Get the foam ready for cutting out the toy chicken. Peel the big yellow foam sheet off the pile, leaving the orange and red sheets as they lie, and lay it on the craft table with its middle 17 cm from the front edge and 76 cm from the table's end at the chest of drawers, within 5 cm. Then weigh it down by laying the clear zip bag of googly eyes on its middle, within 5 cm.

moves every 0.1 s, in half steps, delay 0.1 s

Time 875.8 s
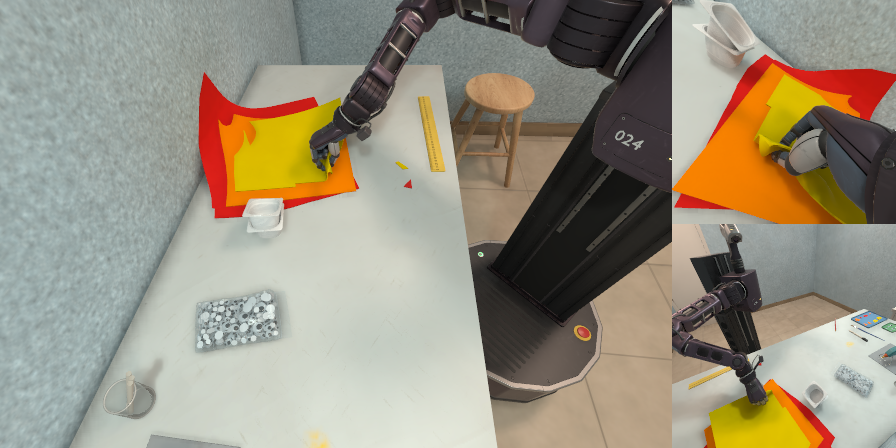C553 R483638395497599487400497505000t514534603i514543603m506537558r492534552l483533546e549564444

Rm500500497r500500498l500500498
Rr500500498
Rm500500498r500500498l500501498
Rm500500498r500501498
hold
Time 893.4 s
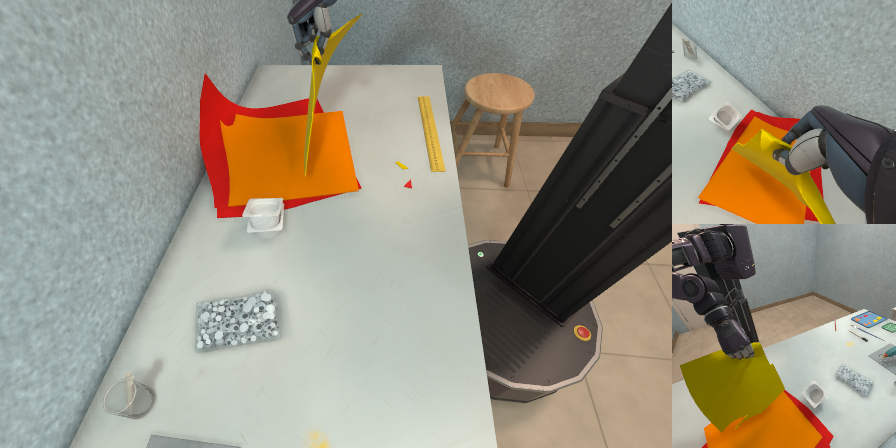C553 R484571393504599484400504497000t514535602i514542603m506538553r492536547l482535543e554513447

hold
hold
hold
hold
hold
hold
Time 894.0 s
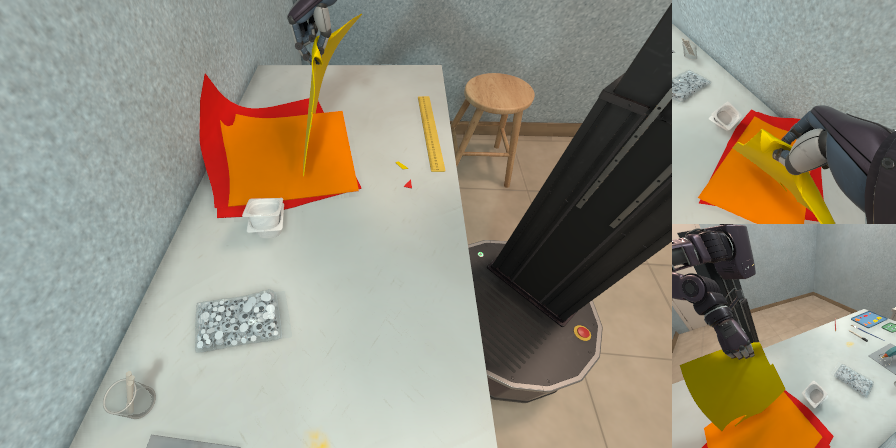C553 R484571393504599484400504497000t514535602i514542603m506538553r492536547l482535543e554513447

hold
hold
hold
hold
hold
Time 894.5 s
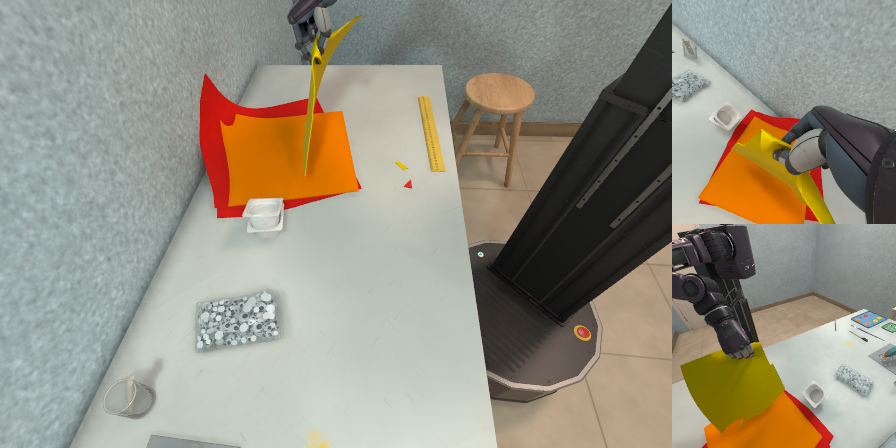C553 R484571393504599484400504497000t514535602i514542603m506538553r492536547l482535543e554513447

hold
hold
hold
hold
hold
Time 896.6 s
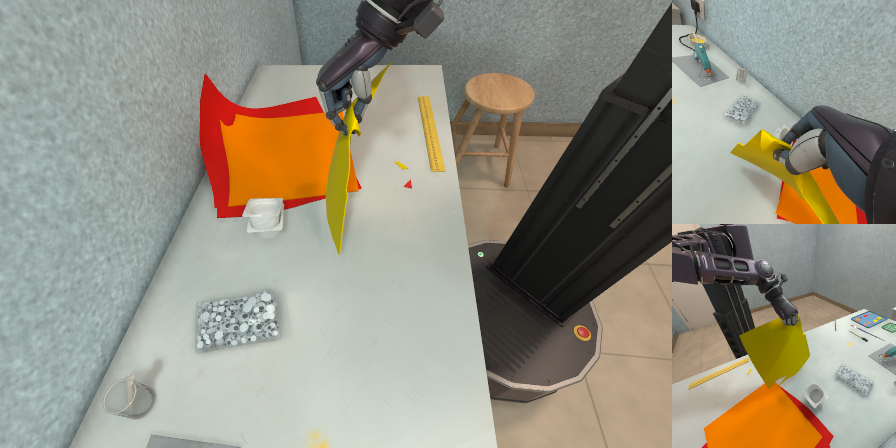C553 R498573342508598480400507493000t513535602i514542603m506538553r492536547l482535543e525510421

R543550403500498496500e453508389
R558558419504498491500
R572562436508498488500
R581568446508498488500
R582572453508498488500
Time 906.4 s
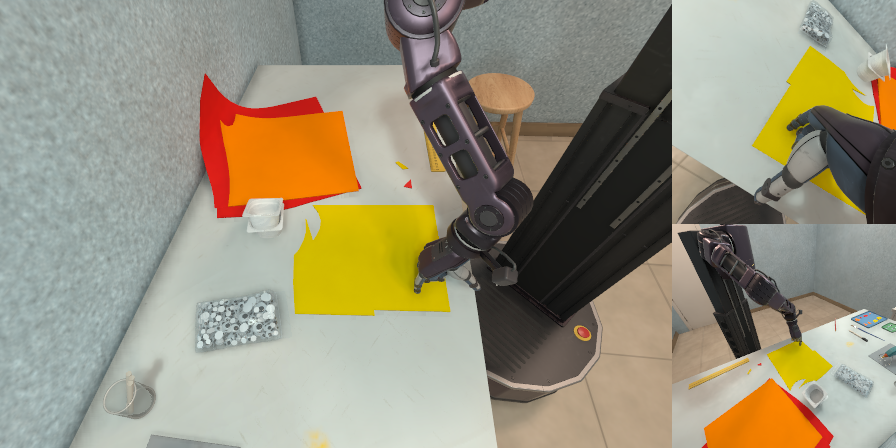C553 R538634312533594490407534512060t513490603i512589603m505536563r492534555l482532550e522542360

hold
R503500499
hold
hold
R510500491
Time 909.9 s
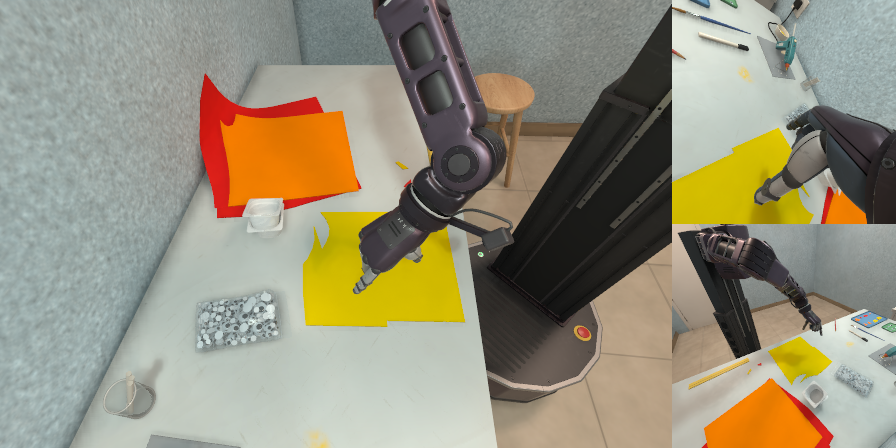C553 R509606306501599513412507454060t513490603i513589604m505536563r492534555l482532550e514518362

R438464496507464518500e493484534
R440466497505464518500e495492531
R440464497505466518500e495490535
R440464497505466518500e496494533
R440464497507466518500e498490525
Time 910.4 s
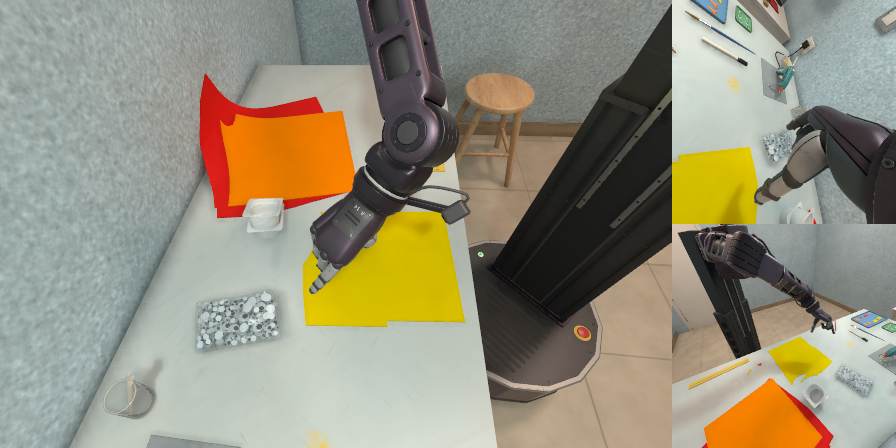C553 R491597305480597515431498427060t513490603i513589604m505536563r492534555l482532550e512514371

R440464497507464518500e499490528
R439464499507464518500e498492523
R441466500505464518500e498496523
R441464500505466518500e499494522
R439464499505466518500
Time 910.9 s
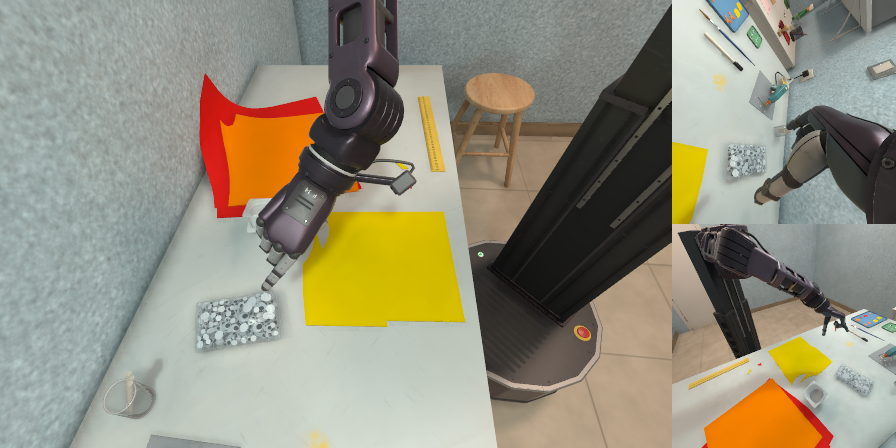C553 R476589305464592513454494411060t513490603i513589604m505536563r492534555l482532550e512513376

R439466499505464518500
R439466499507464518500
R442466498508466517500
R446468498506470516500
R457472498503476512500
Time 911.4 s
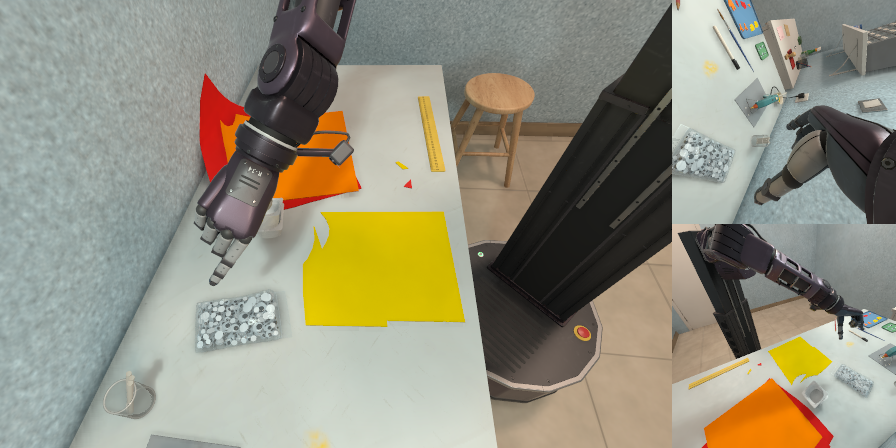C553 R460581304448585504484495402060t513490603i513589604m505536563r492534555l482532550e512507375

R470480500502482510500
R485488500502490505500
R497494501501496503500
hold
hold
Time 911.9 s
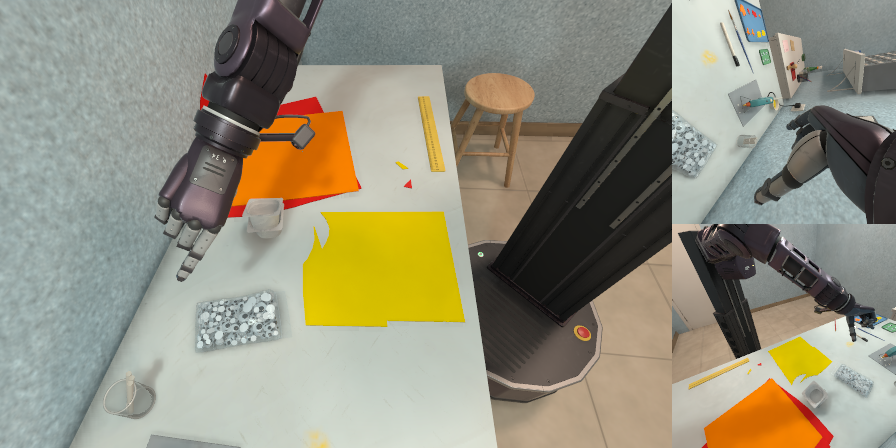C553 R453576304442581498498496400060t513490603i513589604m505536563r492534555l482532550e512502370

hold
R503500499
hold
R503506499
R504516500e500518500
R504530500e500532500
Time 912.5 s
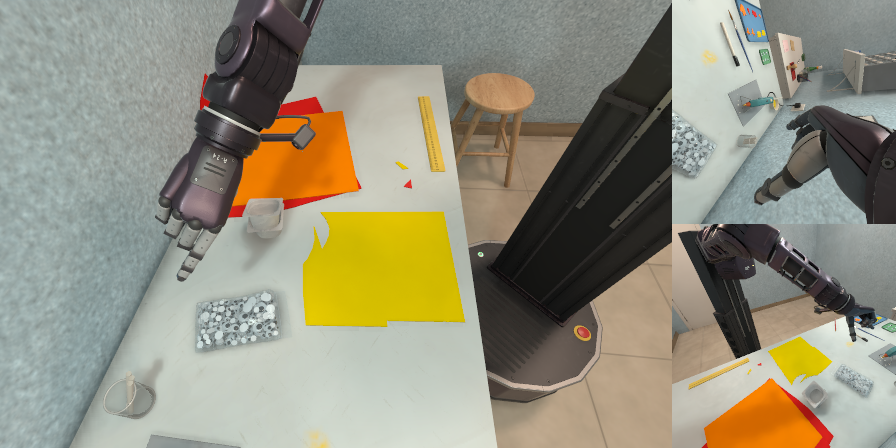C553 R453577304442581498497496400060t513490603i513589604m505536563r492534555l482532550e512503369

R503542499e500546500
R503550499e500554500
R503562499e500562500
R502560501e500562500
R503552499e500554500
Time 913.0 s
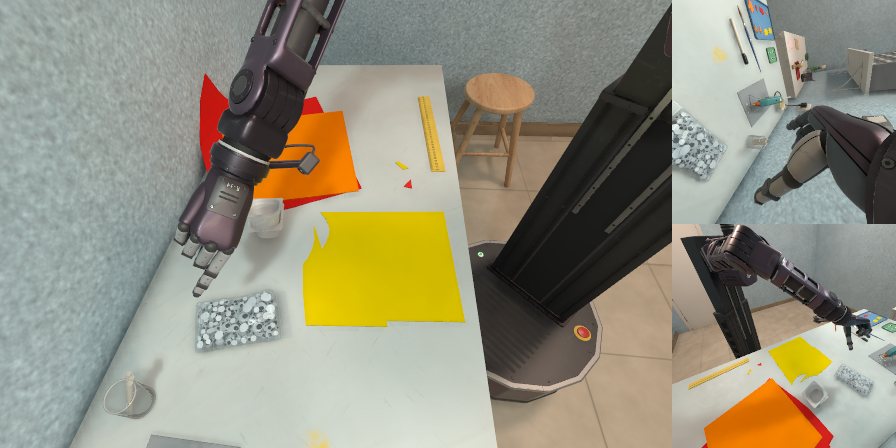C553 R453588304442581498497496400060t513490603i513589604m505536563r492534555l482532550e512514369

R504544502e499548502
R504546500e499550502
R502546501e500550500
R502548501e500550500
R503546499e500548500
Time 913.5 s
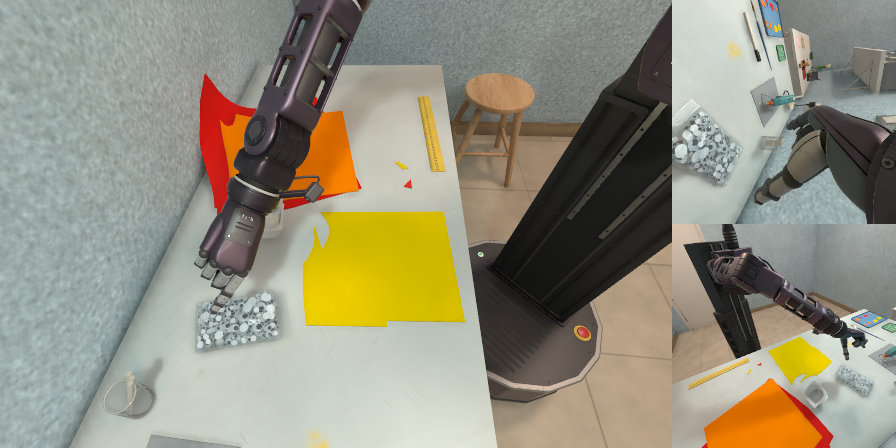C553 R453601304442581498497496400060t513490603i513589604m505536563r492534555l482532550e512527370

R504542500e500544500
R503542499e501544498
R503544499e500548500
R503540499e500544500
R502528501e502528501
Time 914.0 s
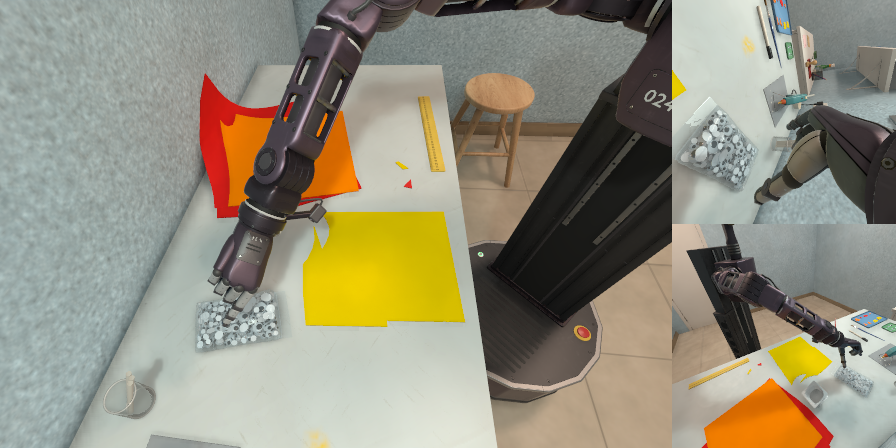C553 R453614304442581498497496400060t513490603i513589604m505536563r492534555l482532550e512541369

hold
R503502499
hold
hold
hold
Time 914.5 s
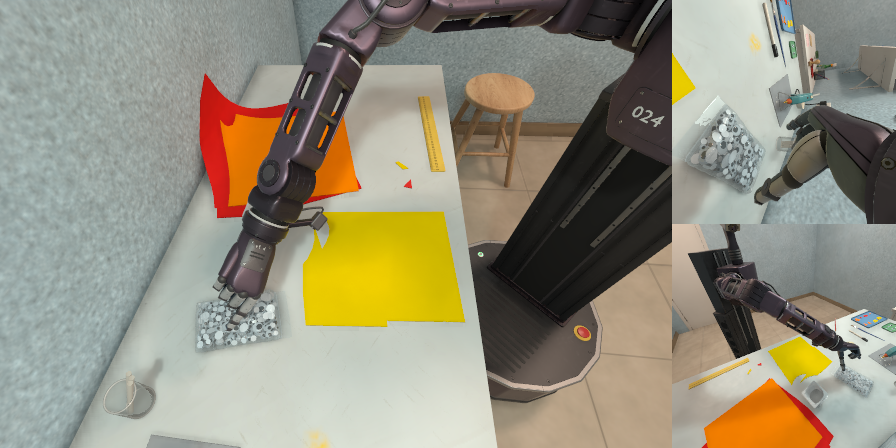C553 R453617304442581498497496400060t513490603i513589604m505536563r492534555l482533550e512542369

hold
Ri501500500m500500505r500499502
Ri503500500m499506521r500499514l501498507
Ri504500500m498527538r498515538l500503526
Ri504500500m498547536r497544544l497526540
Rm499543521r497556531l493552530
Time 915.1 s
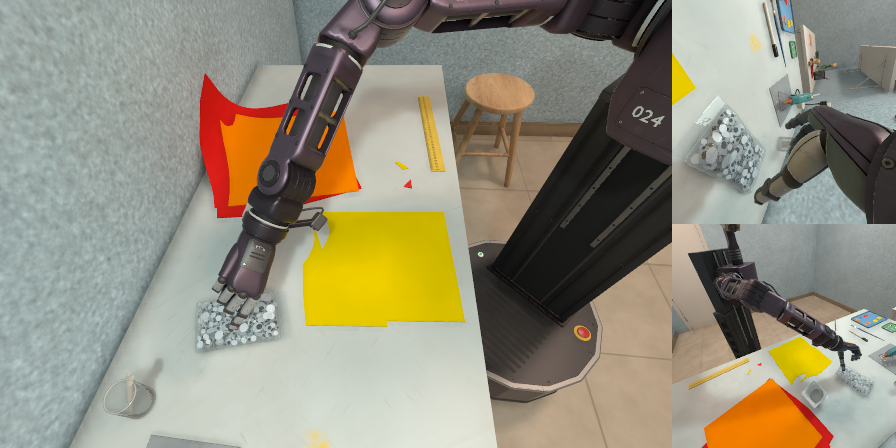C553 R453617304442581498497496400066t513490603i516589604m503549593r491537582l483531566e512542369

Rm501529505r500539511l494551511
Rm501514500r501520499l498529498
Rr501508499l500511496
Rr500505499l500505497
hold
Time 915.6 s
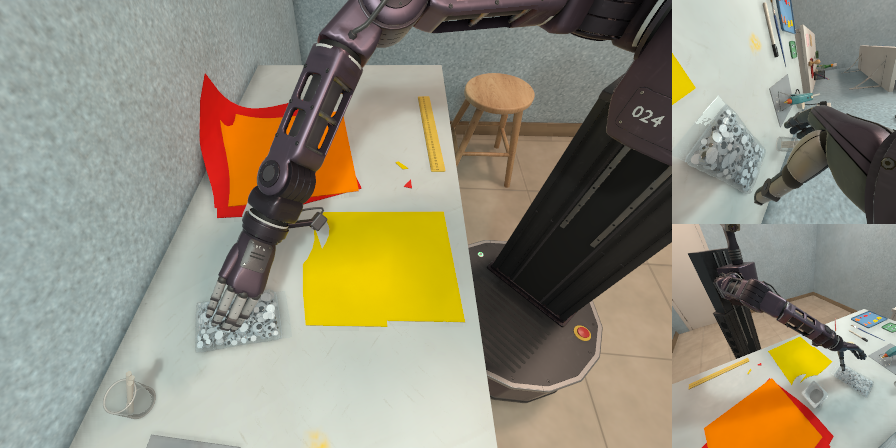C553 R453617304442581498497496400080t513490603i518589604m504590605r490590602l477585587e512542369

hold
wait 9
R492520499499496502500
R482540496499492506500
R478554495499492506500
R482552496499492506500
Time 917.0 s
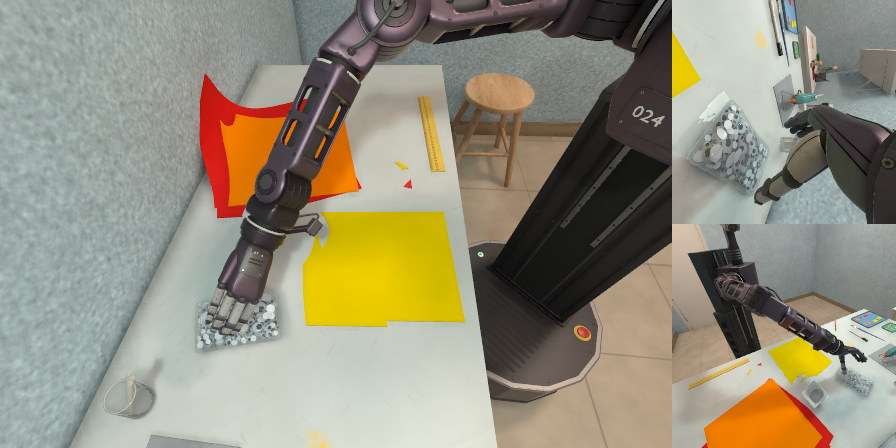C553 R450622303440580496501496400080t513490603i518589604m504590605r490590602l477586587e512547368

R488546497
R494538499
R496534498
R498534499
R501532498
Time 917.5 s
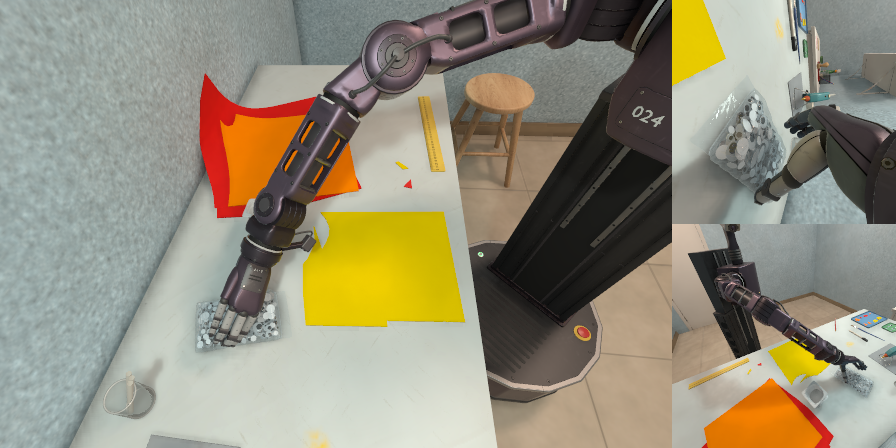C553 R447633303439579494504495400080t513490603i518589604m504590605r490590602l477586587e514559363

R502528501
R503518499
hold
hold
hold
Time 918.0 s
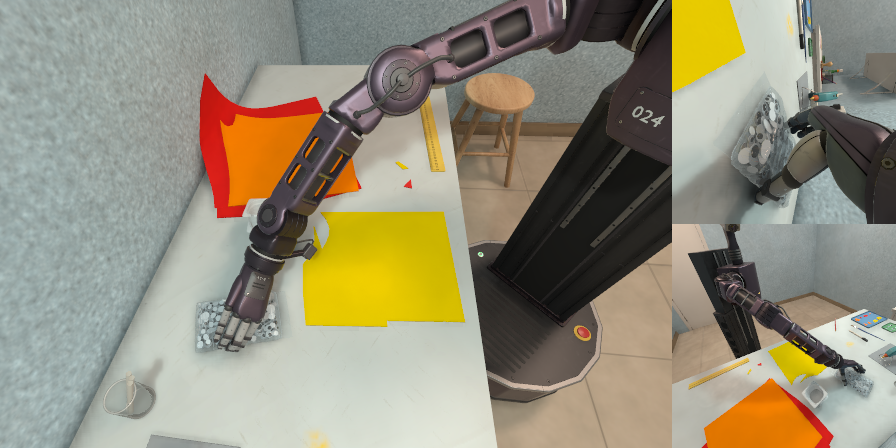C553 R447638302439579494504495400080t513490603i518589604m504590605r490590602l477586587e516566360

Rt500515502i500485502m500488500r500488500l500490505
hold
Rt500513501m500489500r500488500l500491504
Rt500504500i500497500r500495500
Rt500502500i500499500m500495500r500496500
Rt500504500i500499500m500498500r500494500l500496500
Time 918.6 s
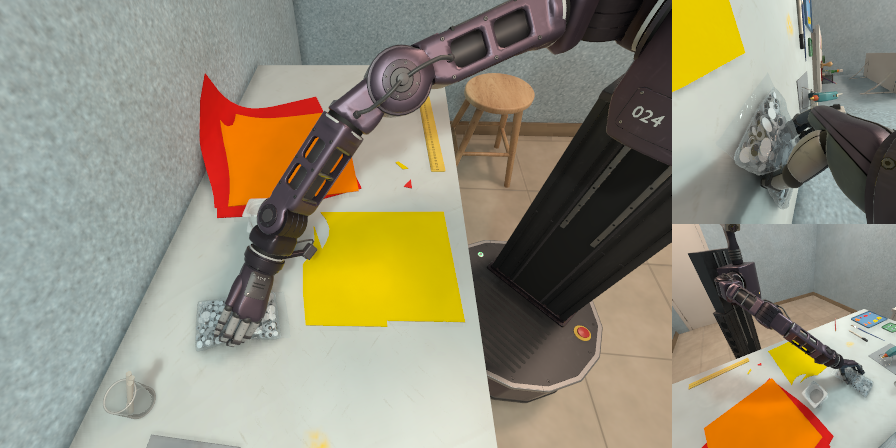C553 R447638302439579494504495400059t513504605i518575606m504577606r490576602l477576591e516566360

Rt500506500i500498500
Ri500498500
Rt500504500i500497500m500499500r500497500l500499500
Rt500504500i500497500m500497500r500497500l500498500
Rt500502500r500497500
Rr500497500l500497500
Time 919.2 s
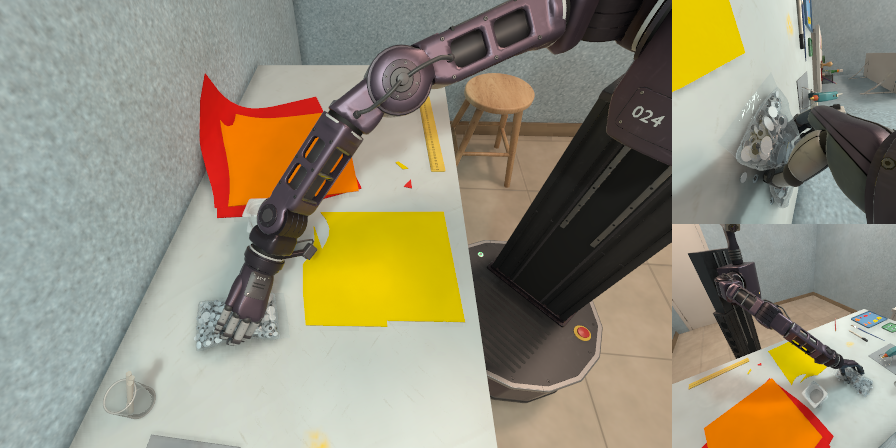C553 R447638302439579494504495400051t512509605i518572606m504574606r490569602l477571592e516566360

Ri500498500m500498500r500497500l500497500
hold
hold
Rm500499500r500498500l500499500
hold
Rl500499500
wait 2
R502486501501500503500m500499500
R504474502
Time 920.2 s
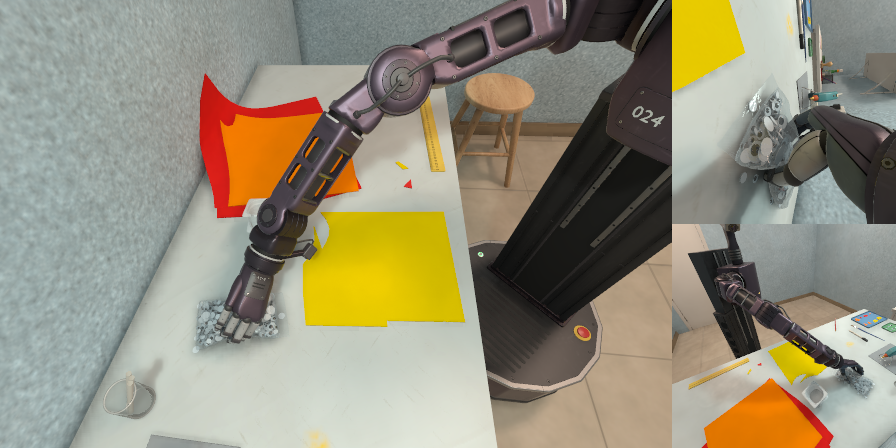C553 R447638302439579494504495400047t512510605i518570606m504570606r490565602l477566592e516566360

R506468501
R508468501r500499500l500499500
R511460500500498500500i500499500
R513454501
R514452502
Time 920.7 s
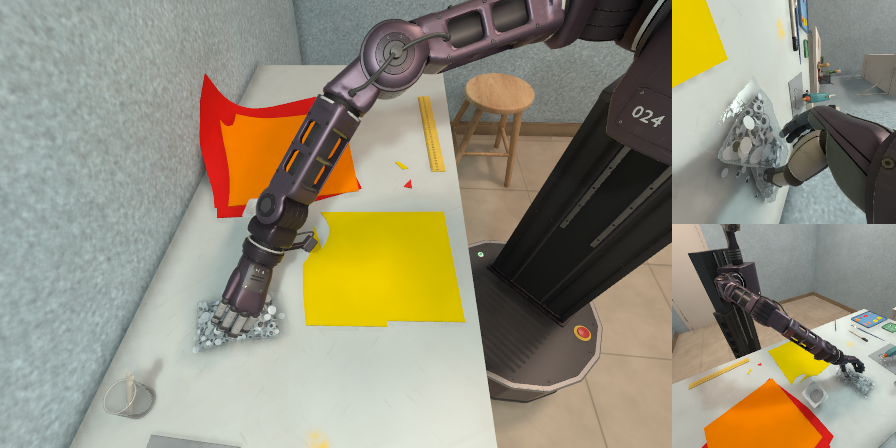C553 R448630303438578494504496400046t512510605i518569606m504570606r490564602l477566592e513556366

R514458502t500495500i500505500m500504500r500509500l500506501
R510472502l500510500
Rt500495500r500509500
hold
hold
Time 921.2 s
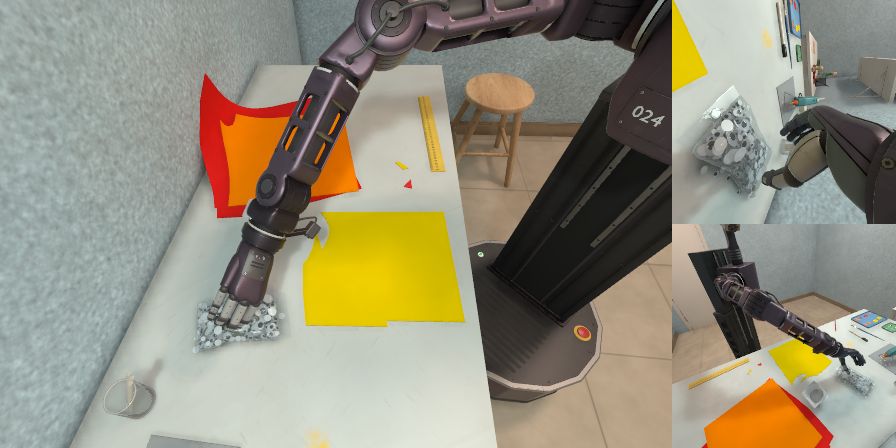C553 R450623303438578494504496400054t512506605i518573606m504573606r490572602l476575592e512551369

R501502498t500491500i500509500m500509500r500509500l500507497
R498504499t500484498i500513499m500516499r500516500l500511495
R496506498l500511495
R495506496i500508498m500509499l500507496
R497506497498500499500m500503500
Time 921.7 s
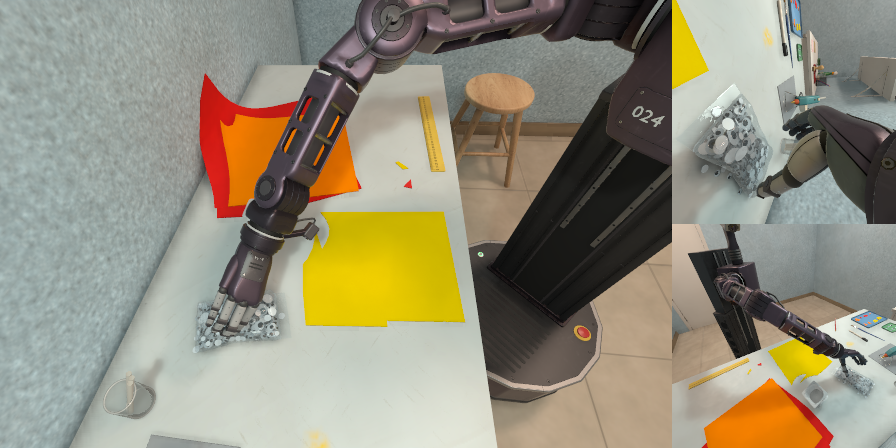C553 R449624303438578494504496400080t512491603i518586605m504588605r490589603l476586587e513552367

R496506498
R496508498
R497508497
R499508497500502500500
R499508497
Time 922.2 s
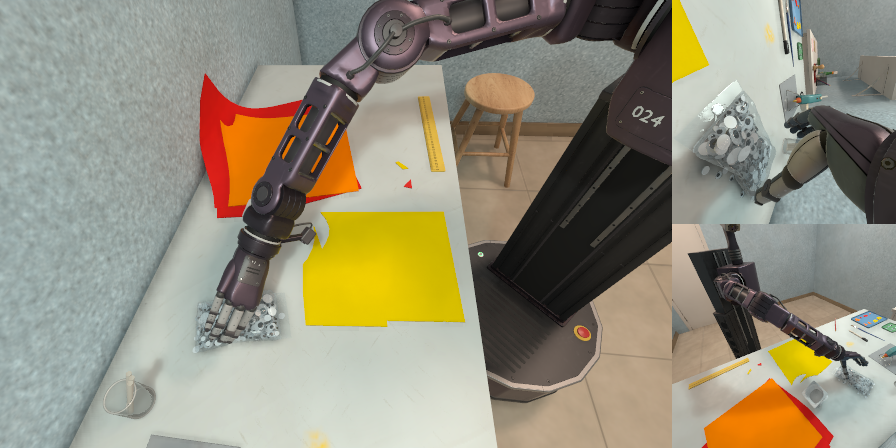C553 R448626302439579493504495400080t512489603i518589604m504590605r490590602l477585587e513554365

R498516499
R500526500
R503534499
R503534499
R502534501
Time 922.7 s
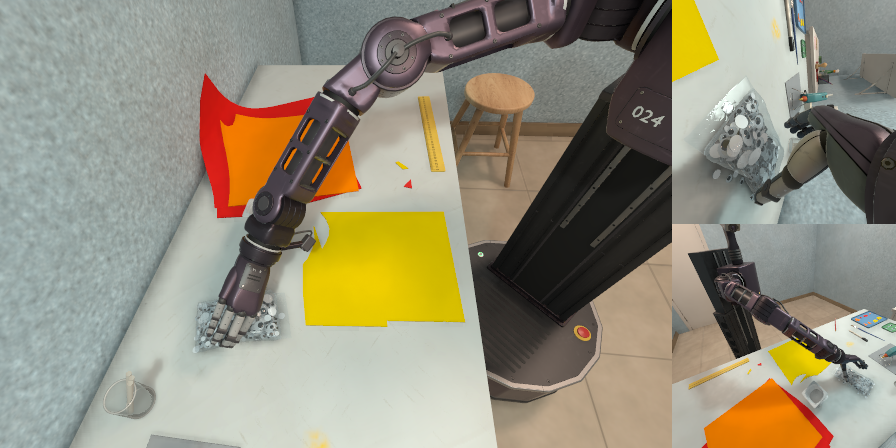C553 R447631302439579494504495400080t512489603i518589604m504590605r490590602l477586587e514559362

R502532501
R503522499
R503508499
hold
hold
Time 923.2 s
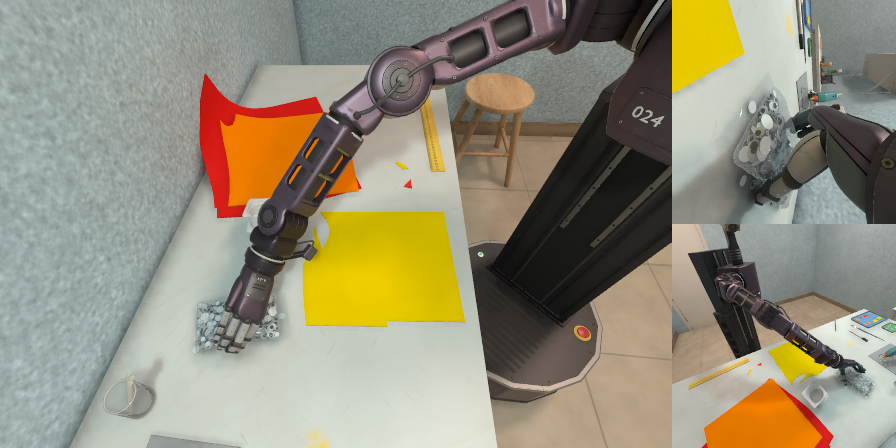C553 R447638302439579494504495400080t512489603i518589604m504590605r490590602l477586587e516566360

Rt500518501i500484501m500488500r500489500l500489505
Rl500490505
Rt500516501i500486501m500488500r500489499l500489504
Rt500514500i500488500m500488500r500490499l500488501
Rt500507500i500489500m500488500r500489500l500489500
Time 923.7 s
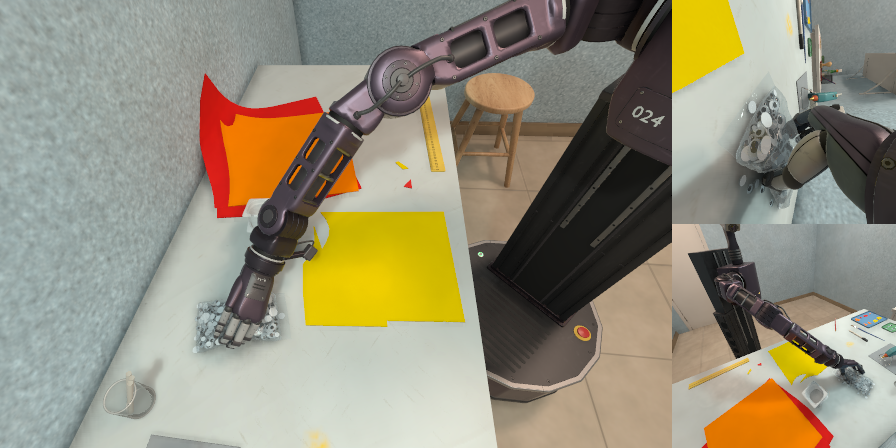C553 R447638302439579494504495400056t512506604i518573605m504577605r490578602l477574592e516566360

Rt500507500i500496500m500488500r500488500l500496500
Rt501504500i500495500m500495500r500495500l500497500
Rm500495500r500495500
Ri500497500m499500500r500494500l500495500
Rt500505499i500496499m500498499r500492500l500495500
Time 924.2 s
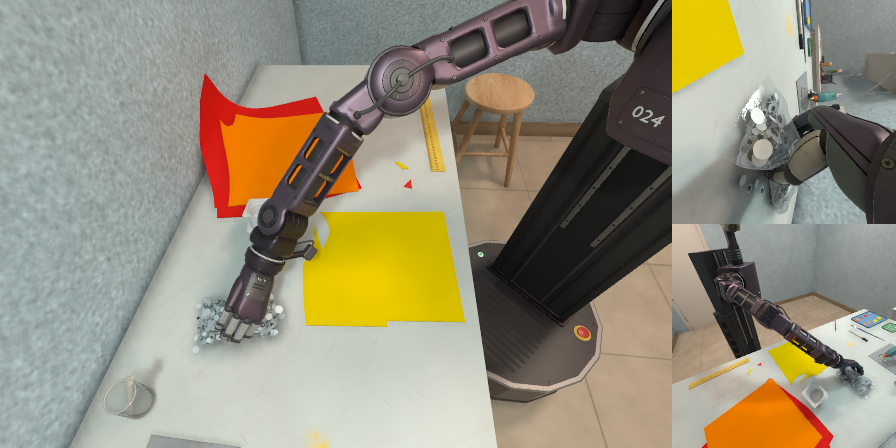C553 R447638302439579494504495400036t513515604i518564606m504564605r490565602l477565592e516566360

Rt500504500m500499500l500495500
Rm500498500
Rt500502500r500498500
Rt500502500i500498500m500498500r500498500l500498500
Rr500498500
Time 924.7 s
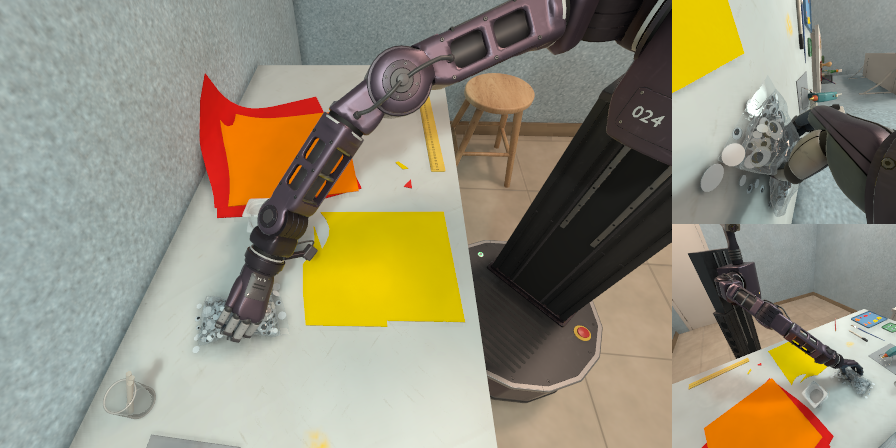C553 R447638302439579494504495400030t513519604i518560605m503562605r490557602l477559592e516566360

Rr500498500
Rm500499500r500498500l500498500
hold
hold
Rt500499500r500499500
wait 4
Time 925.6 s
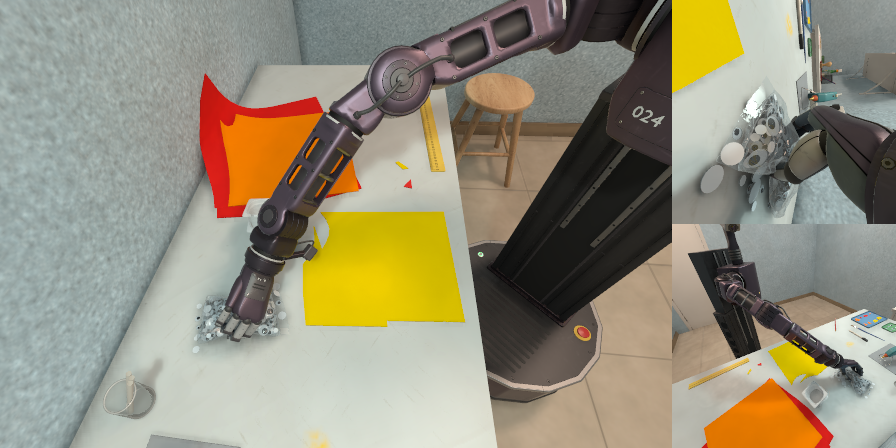C553 R447638302439579494504495400029t513518604i518560605m503561605r490555602l477557592e516566360

Rt500503500i500498500m500499500
Rt500504499
R502496501t500505499i500497500
R503488499m500498500r500499500l500499500
R503480499t500503500
R504474500499500502500t500503500i500498500
R505472502i500498500m500499500r500499500l500499500
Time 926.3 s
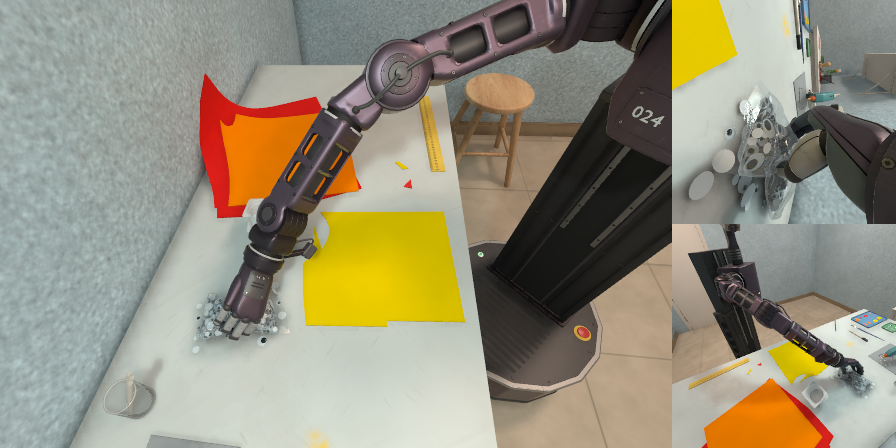C553 R447636302439579494503495400022t513523604i518557605m503558605r490554602l476556592e515564361

R505470502t500503500i500497500m500498500r500498500l500498500
R506470501
R509468500t500503500i500498500m500498500r500498500l501498500
R513464501t500503500i500498500m500498500r500497500l501498500
R514460504498500499500t500501500l500498500
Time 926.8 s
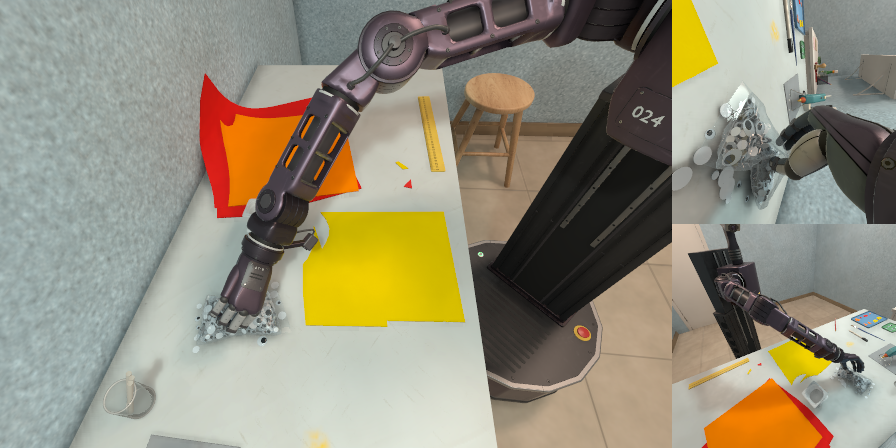C553 R448628302438578493503494400016t513526604i518554605m503556605r490552602l477553592e513558365

R514462502m500498500l500498500
R511476500t500495500i500503500m500501500r500506500l500506500
Rr500506500l500506500
Rr500506500
hold
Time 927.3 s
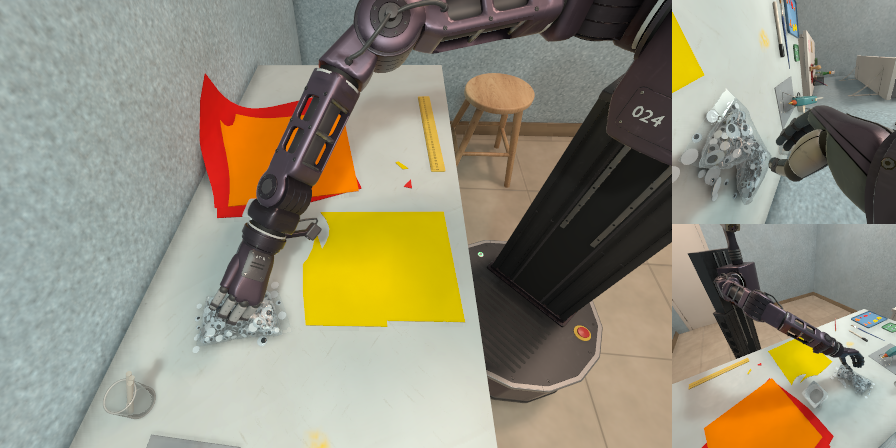C553 R450623303439579493503494400019t513523604i518555605m503556605r490555602l477557592e512551369

Rl500501500
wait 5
Rt500495500i500506500m500505500r500505500l500505500
Rt500483500i500517500m500517500r500515500l500516500
Rt500476500i500524500m500524500r500522500l499522498
Rt500481500i500519500r500518500l500517497
